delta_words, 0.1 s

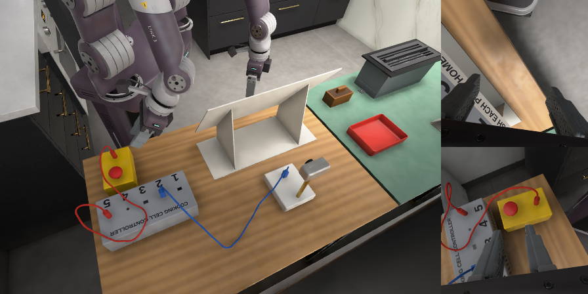R -214 510 408, -58 80 -13, -20 0 98, 32. L 131 596 726, 0 100 0, 32 0 95, 94. Base. Camera 720, 1 80 60, 100 -1 0

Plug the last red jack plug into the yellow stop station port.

R right 3 up 3 near 2 ccw 1 L right 0 tipaway 0 B500500500
